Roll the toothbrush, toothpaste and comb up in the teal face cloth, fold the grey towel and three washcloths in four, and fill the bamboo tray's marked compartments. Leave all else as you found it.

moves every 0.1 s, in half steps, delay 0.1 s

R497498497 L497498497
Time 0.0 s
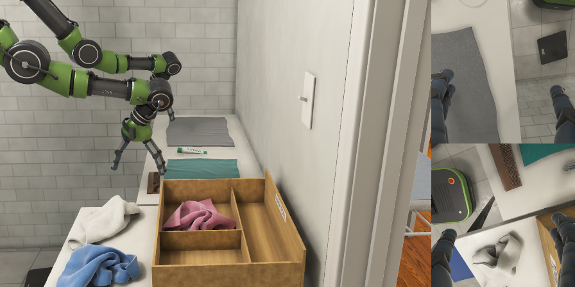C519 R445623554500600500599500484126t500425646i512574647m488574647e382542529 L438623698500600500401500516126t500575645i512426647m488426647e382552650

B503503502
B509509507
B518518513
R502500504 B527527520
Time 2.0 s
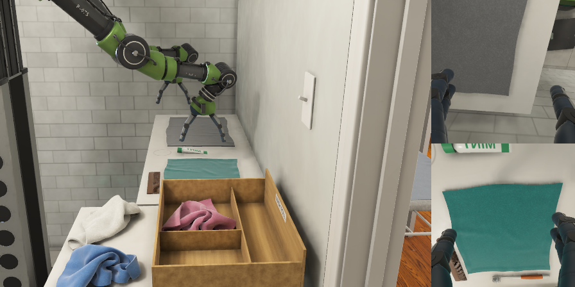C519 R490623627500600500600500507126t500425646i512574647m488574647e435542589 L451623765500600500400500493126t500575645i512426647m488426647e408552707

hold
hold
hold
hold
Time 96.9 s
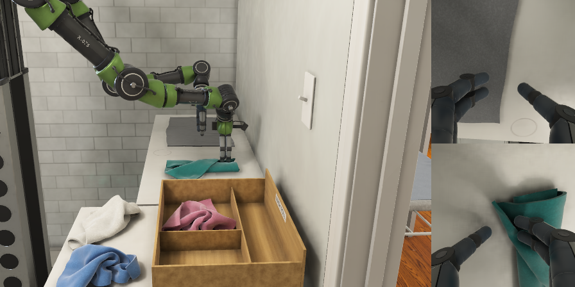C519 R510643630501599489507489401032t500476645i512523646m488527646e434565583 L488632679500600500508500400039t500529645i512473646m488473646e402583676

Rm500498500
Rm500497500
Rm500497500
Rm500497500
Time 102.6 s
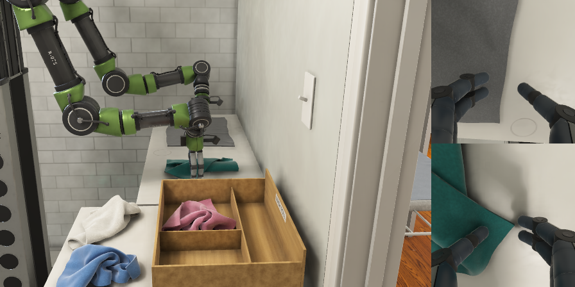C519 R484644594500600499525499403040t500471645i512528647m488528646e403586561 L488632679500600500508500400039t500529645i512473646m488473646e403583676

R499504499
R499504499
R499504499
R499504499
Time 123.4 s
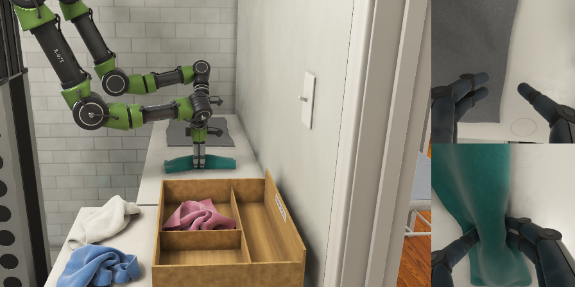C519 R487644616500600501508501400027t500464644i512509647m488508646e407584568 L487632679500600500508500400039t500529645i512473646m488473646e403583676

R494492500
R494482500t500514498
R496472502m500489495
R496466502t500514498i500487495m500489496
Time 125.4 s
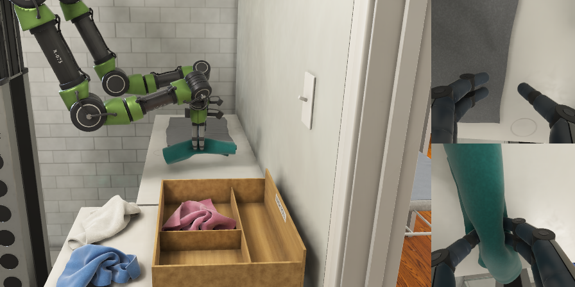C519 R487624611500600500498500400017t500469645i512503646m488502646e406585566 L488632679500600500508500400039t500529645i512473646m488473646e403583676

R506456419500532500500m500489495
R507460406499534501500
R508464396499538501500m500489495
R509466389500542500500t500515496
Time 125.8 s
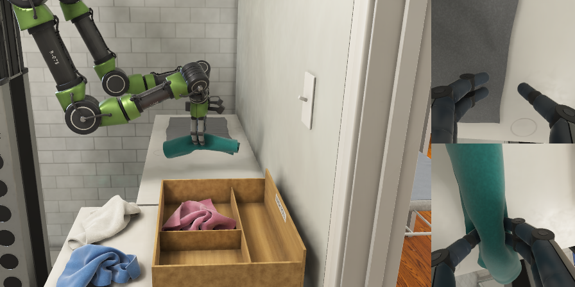C519 R488617598500600500481500402016t500469645i512502647m488502646e404585563 L488632679500600500508500400039t500529645i512473646m488473646e403583676

R509470383499544499500
R508478378499546499500
R510486376497546500500m500489494
R508490378499546501500
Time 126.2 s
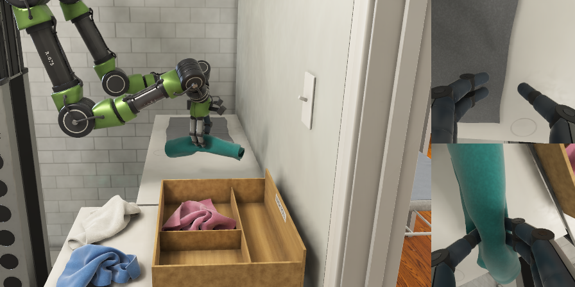C519 R491611575500600500453500412016t500469645i512502647m488502646e401586557 L488632679500600500508500400039t500529645i512473646m488473646e403583676

R508494378500546500500
R508496378500546500500
R507498379499546499500
R507498382499544499500
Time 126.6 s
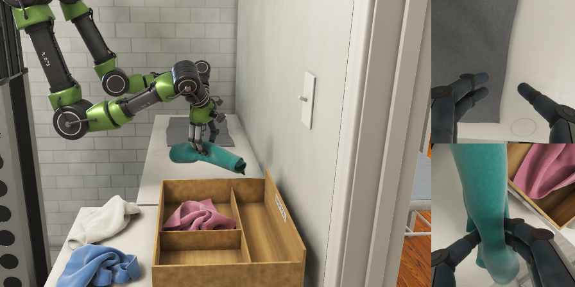C519 R492611557499600500434500425015t500470644i512501646m488501646e401586553 L488632679500600500508500400039t500529645i512473646m488473646e403583676

R507498382497544500500
R507498385497544500500m500489495
R507498385499542499500
R506500389500540500500
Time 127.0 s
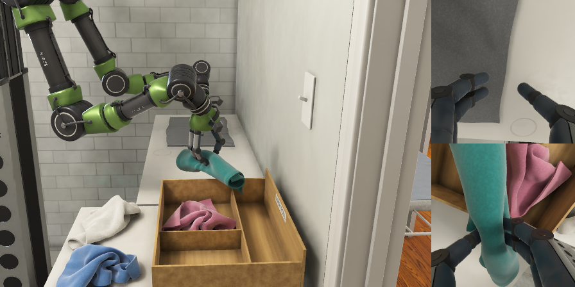C519 R494610537499600500416500445014t500470644i512501646m488501646e402586549 L488632679500600500508500400039t500529645i512473646m488473646e403583676

R507498391499540499500
R506502395499538501500
R507506401499536499500
R508510405499532499500
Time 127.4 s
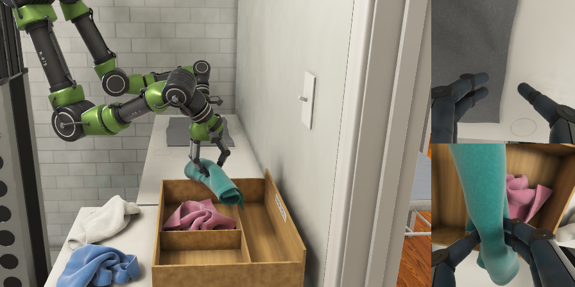C519 R496611518499600500406499467014t500470644i512501646m488501646e405584544 L488632679500600500508500400039t500529645i512473646m488473646e403583676

R509516413499530499500
R509518419499528499500
R506518427499524499500
R506514443499518499500
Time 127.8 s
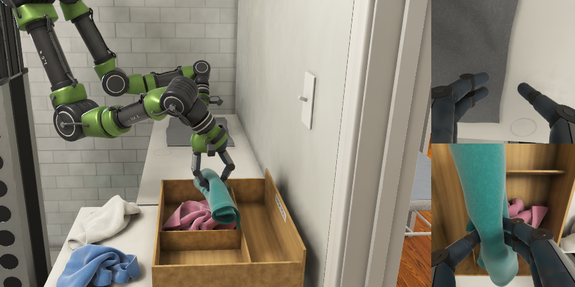C519 R498614502499600500401499485014t500470644i512501646m488501646e408583539 L488632679500600500508500400039t500529645i512473646m488473646e403583676

hold
Ri500488495
R499498499500502500500
Rm500489494
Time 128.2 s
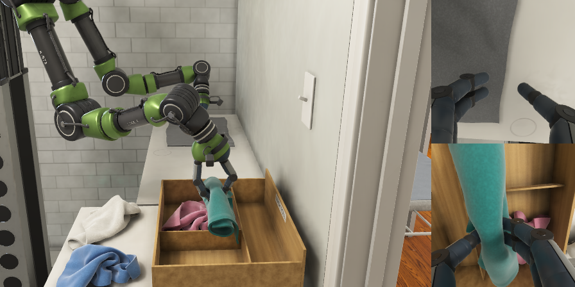C519 R499616495500600500400500492014t500470644i512501646m488501646e409581536 L488632679500600500508500400039t500529645i512473646m488473646e403583676

Rt500514497
hold
R497496500499500499500
Ri500488494
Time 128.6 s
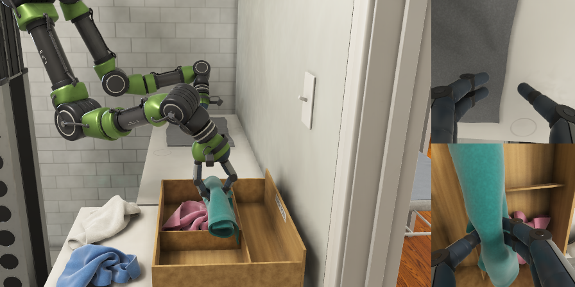C519 R499616495499600500400499493014t500470644i512500647m488501646e410581536 L488632679500600500508500400039t500529645i512473646m488473646e403583676

hold
hold
hold
hold
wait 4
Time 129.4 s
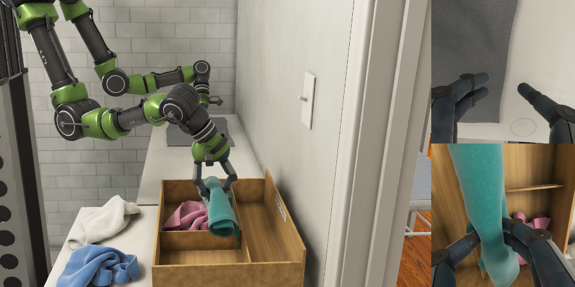C519 R499616495500600500400500493013t500470645i512500647m488501646e409582536 L488632679500600500508500400039t500529645i512473646m488473646e403583676

hold
hold
hold
hold
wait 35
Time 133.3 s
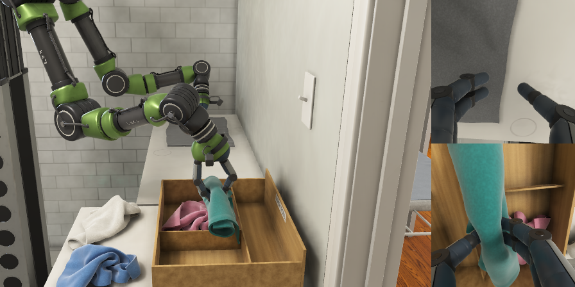C519 R499616495500600500400500493013t500470645i512500647m488501646e409582536 L488632679500600500508500400039t500529645i512473646m488473646e403583676

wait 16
Rm500488495
hold
Rt500515496m500488494
hold
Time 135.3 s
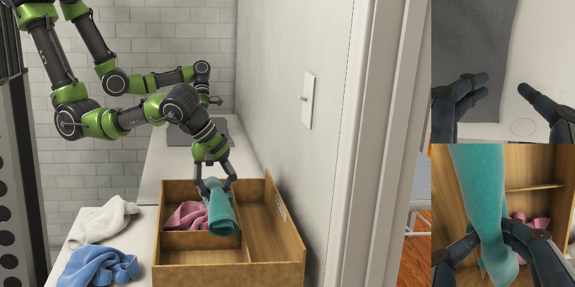C519 R499616495500600500400500493013t500470645i512500647m488501647e409582536 L488632679500600500508500400039t500529645i512473646m488473646e403583676

hold
hold
hold
hold
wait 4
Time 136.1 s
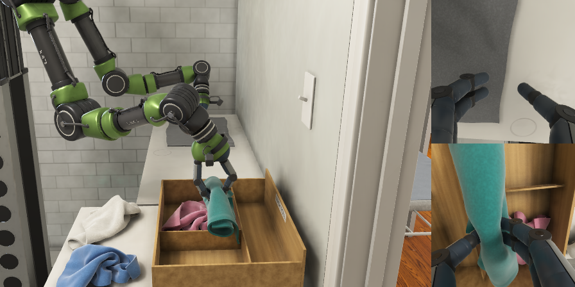C519 R499616495500600500400500493013t500470645i512500647m488500647e409582536 L488632679500600500508500400039t500529645i512473646m488473646e403583676

hold
hold
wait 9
R494506500
R490516499
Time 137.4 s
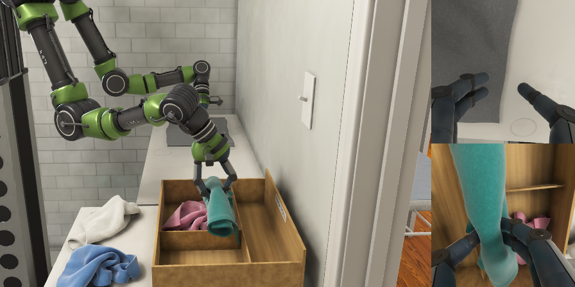C519 R499616495500600500400500493013t500470645i512500647m488500647e409582536 L488632679500600500508500400039t500529645i512473646m488473646e403583676

R489526501
R490530499
R497534500
R507536501
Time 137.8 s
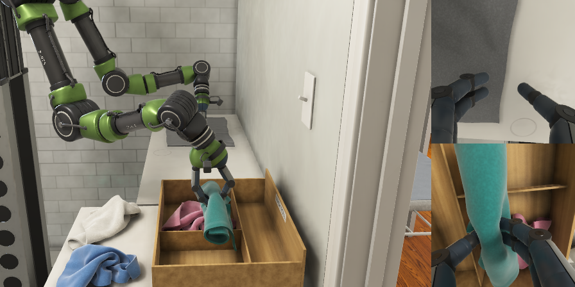C519 R497620494500600500400500493013t500470645i512500647m488500647e408582537 L488632679500600500508500400039t500529645i512473646m488473646e403583676

R519528503
R530514503
R540504504
R547500505
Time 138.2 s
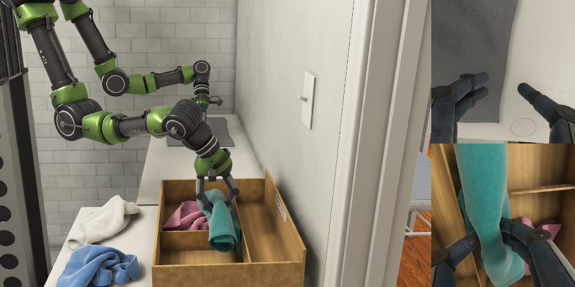C519 R501625495500600500400500493013t500470645i512500647m488500647e409582537 L488632679500600500508500400039t500529645i512473646m488473646e403583676

R554498506
R554498506
R553498505
R550498505
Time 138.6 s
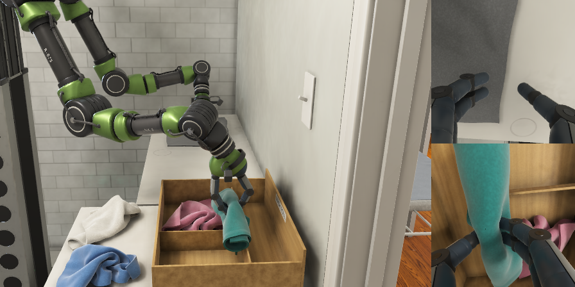C519 R512625496499600500400499493013t500470645i512500647m488500647e418577534 L488632679500600500508500400039t500529645i512473646m488473646e403583676

R547498505
R544498505
R540498504
R537498504
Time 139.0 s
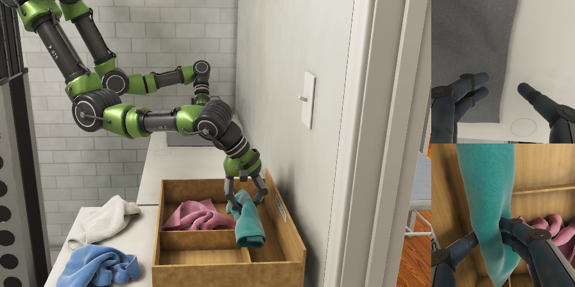C519 R519625496499600500400499493013t500470645i512500647m488500647e423574533 L488632679500600500508500400039t500529645i512473646m488473646e403583676

R533498503
R527496503
R517496502
hold
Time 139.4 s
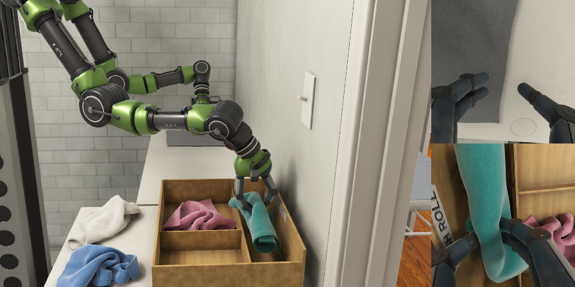C519 R525626496499600500400499493013t500470645i512500647m488500647e428570532 L488632679500600500508500400039t500529645i512473646m488473646e403583676

hold
hold
hold
hold
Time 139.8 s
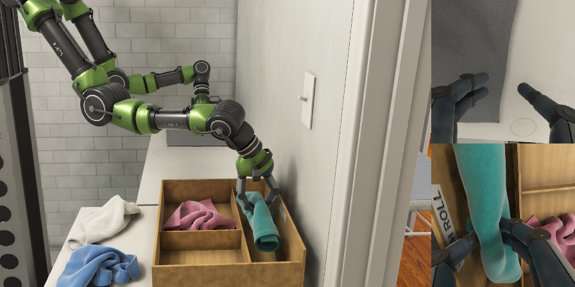C519 R525625496500600500400500493013t500470645i512499647m488500647e429570532 L488632679500600500508500400039t500529645i512473646m488473646e402583676

R497496503
hold
hold
R497498503
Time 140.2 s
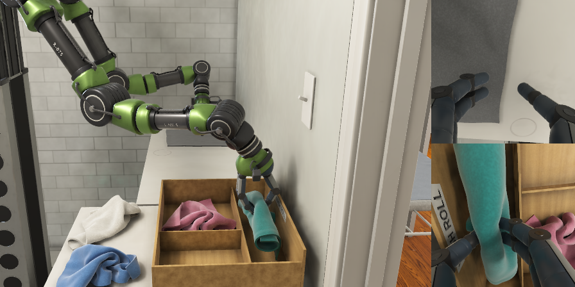C519 R525625497500600500400500493013t500470645i512499647m488500647e429570532 L488632679500600500508500400039t500529645i512473646m488473646e402583676

hold
hold
hold
hold
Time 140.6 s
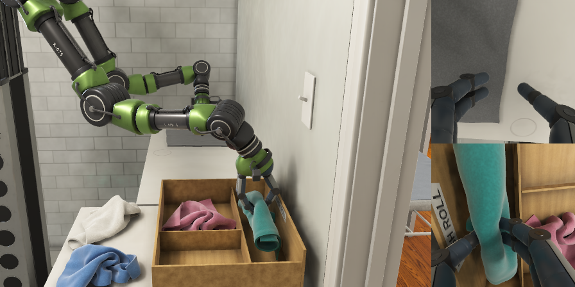C519 R525625497500600500400500493013t500470645i512499647m488500647e429570532 L488632679500600500508500400039t500529645i512473646m488473646e403583676

hold
hold
hold
hold
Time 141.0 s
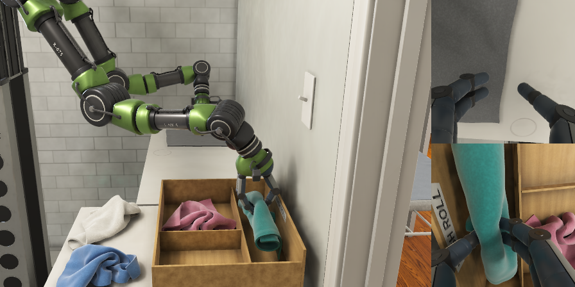C519 R525625497500600500400500493013t500470645i512499647m488500647e429570532 L488632679500600500508500400039t500529645i512473646m488473646e403583676

hold
hold
hold
hold
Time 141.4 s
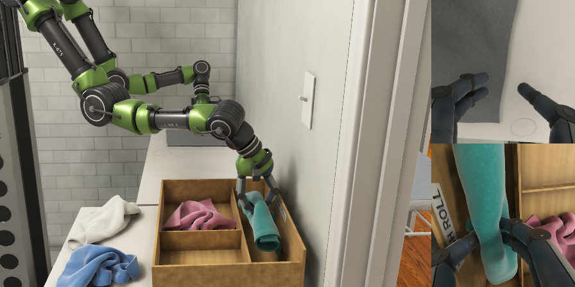C519 R525625497500600500400500493013t500470645i512499647m488500647e429570532 L488632679500600500508500400039t500529645i512473646m488473646e402583676

hold
hold
hold
hold
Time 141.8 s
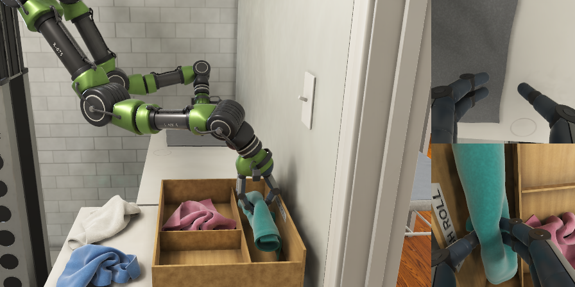C519 R525625497500600500400500493013t500470645i512499647m488500647e429570532 L488632679500600500508500400039t500529645i512473646m488473646e402583676

hold
hold
hold
hold
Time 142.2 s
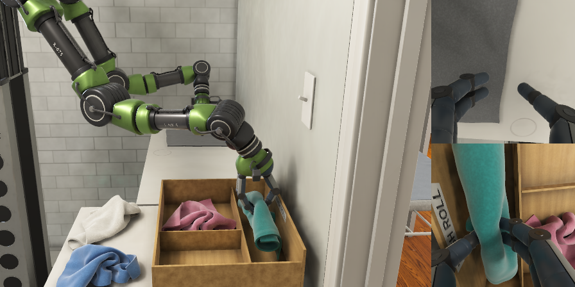C519 R525625497500600500400500493013t500470645i512499647m488500647e429570532 L488632679500600500508500400039t500529645i512473646m488473646e402583676

hold
hold
hold
hold
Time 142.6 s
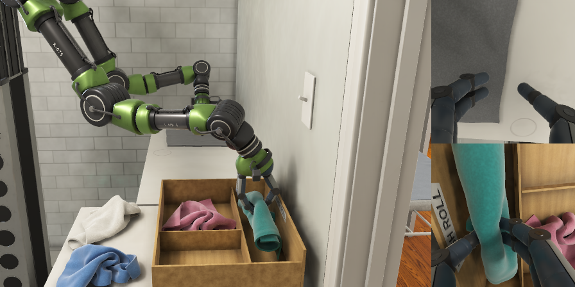C519 R525625497500600500400500493013t500470645i512499647m488500647e429570532 L488632679500600500508500400039t500529645i512473646m488473646e402583676

hold
hold
hold
hold
hold
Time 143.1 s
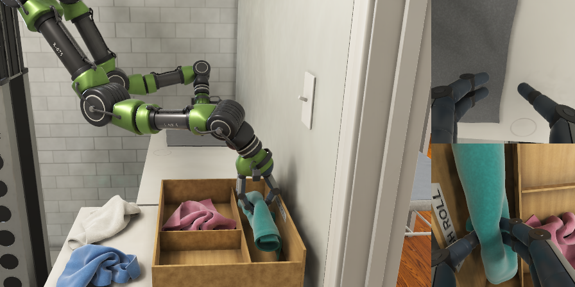C519 R525625497500600500400500493013t500470645i512499647m488500647e429570532 L488632679500600500508500400039t500529645i512473646m488473646e402583676

hold
hold
hold
hold
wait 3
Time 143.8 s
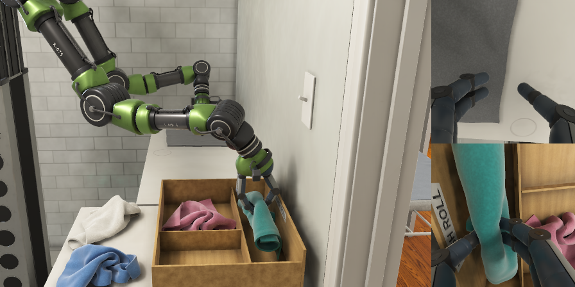C519 R525625497500600500400500493013t500470645i512499647m488500647e429570532 L488632679500600500508500400039t500529645i512473646m488473646e402583676

hold
hold
hold
hold
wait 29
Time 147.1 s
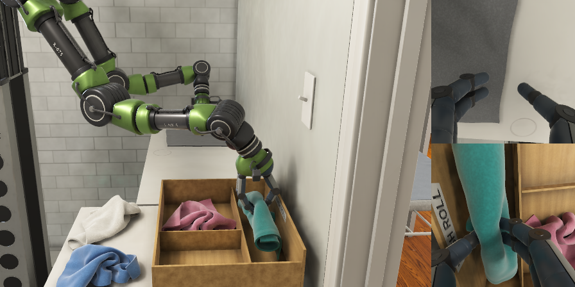C519 R525625497500600500400500493013t500470645i512499646m488500647e429570532 L488632679500600500508500400039t500529645i512473646m488473646e402583676

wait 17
R494500500
R492504500
R492508500
R492510500
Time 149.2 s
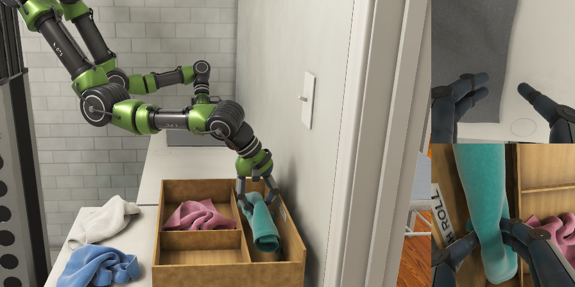C519 R525626497500600500400500493013t500470645i512499646m488500647e428570532 L488632679500600500508500400039t500529645i512473646m488473646e402583676

R492510500
R492510500
R493510499
R494510500
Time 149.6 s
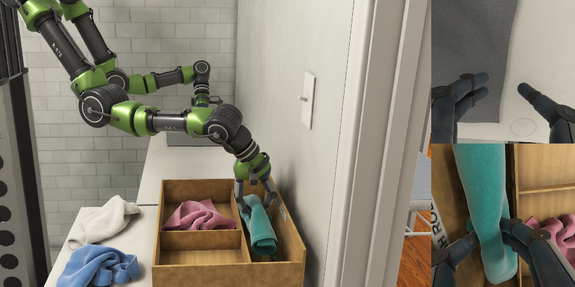C519 R524628497500600500400500493013t500470645i512499646m488500647e428571532 L488632679500600500508500400039t500529645i512473646m488473646e402583676

R494512500
R494512500
R496512502
R499510501501500499500
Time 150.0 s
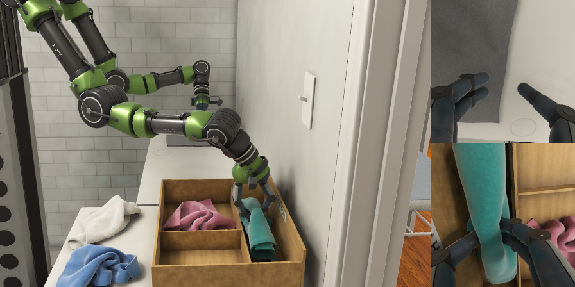C519 R523630497500600500400500493013t500470645i512499646m488500647e427571532 L488632679500600500508500400039t500529645i512473646m488473646e403583676

R500510503
R501510501
R504510501
R507508501
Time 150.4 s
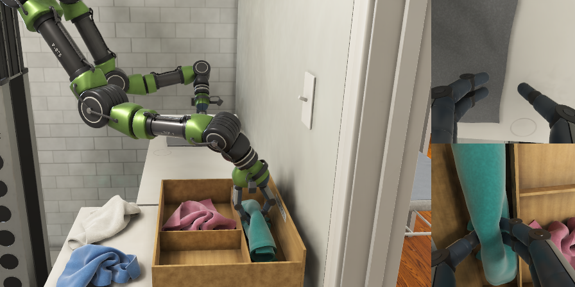C519 R523633497500600500400500493013t500470645i512499646m488500647e427571532 L488632679500600500508500400039t500529645i512473646m488473646e403583676

R506510503
R503510503
R499512501
R500510500
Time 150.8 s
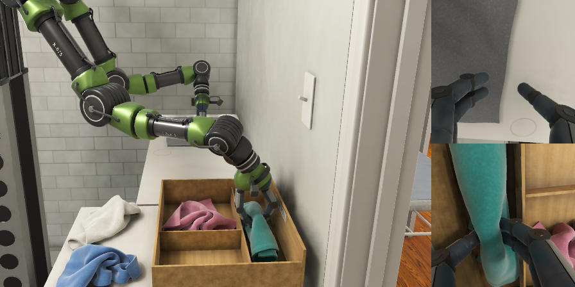C519 R525635497500600500400500493013t500470645i512499646m488500647e429570532 L488632679500600500508500400039t500529645i512473646m488473646e403583676

R499508501
R499504501
hold
hold
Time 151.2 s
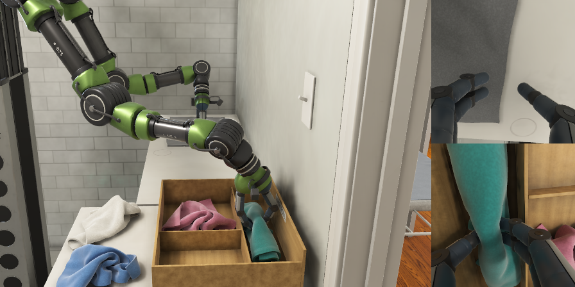C519 R525637497500600500400500493012t500470645i512499646m488500647e429569532 L488632679500600500508500400039t500529645i512473646m488473646e402583676

hold
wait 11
R497496500t500514497i500491495m500490495
R497492500t500512498i500502498m500501498
R497490500t500508500i500516500m500516500
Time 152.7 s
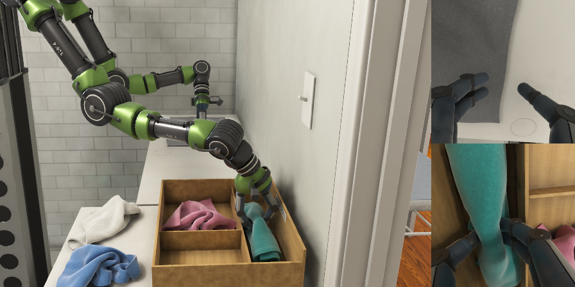C519 R525637497500600500400500493013t500470645i512499646m488500647e429569532 L488632679500600500508500400039t500529645i512473646m488473646e402583676

R497490500t500505501i500522500m500516499
R496490502t500504501i500521500m500520500
R497490500i500518500m500518500
R497490500i500518501m500518501
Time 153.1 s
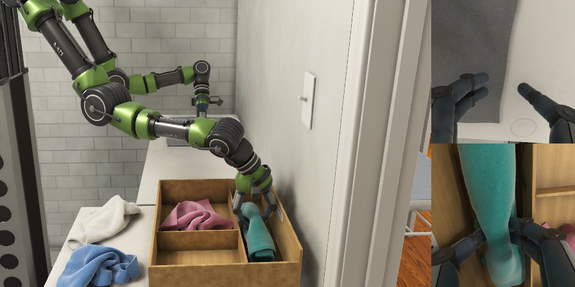C519 R525636497500600500400500493019t500477646i512513645m488513645e429569532 L488632679500600500508500400039t500529645i512473646m488473646e402583676

R497494500i500514501m500513500
R496496502m500511501
Rt500498500i500510502
Rt500497500
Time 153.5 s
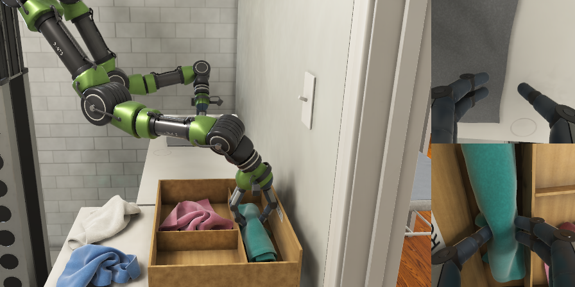C519 R526634497500600500400500493028t500478646i512524645m488524645e429569531 L488632679500600500508500400039t500529645i512473646m488473646e402583676

R494500500t500501500
Rt500505499i500502501m500502501
Rt500508497i500498500m500498500
R494492500499498501500t500505498i500498500m500498500
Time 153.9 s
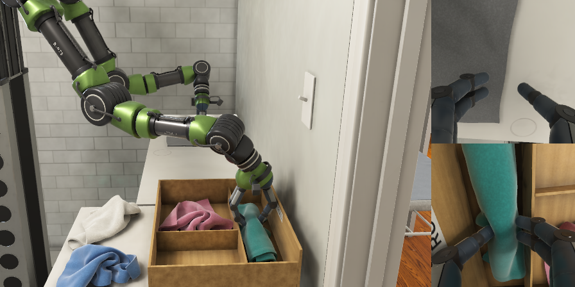C519 R525634497500600500400500493027t500481645i512525645m488525645e429569532 L488632679500600500508500400039t500529645i512473646m488473646e402583676

R494474500t500497500i500500501m500500501
R496454502t500489502i500503501m500503502
R496438502t500488502i500504501m500503501
R489430503
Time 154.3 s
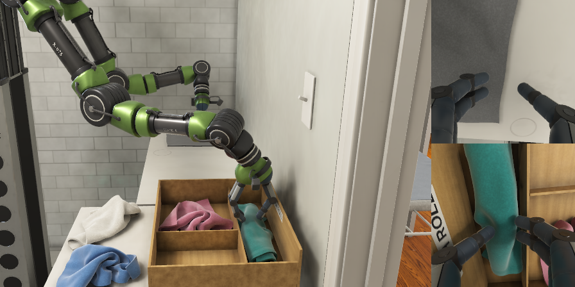C519 R525629496500600500400500492030t500478645i512525646m488525646e429570532 L488632679500600500508500400039t500529645i512473646m488473646e402583675

R479426505500498500500
R472432507500496500500
R469440507500494500500
R475456507
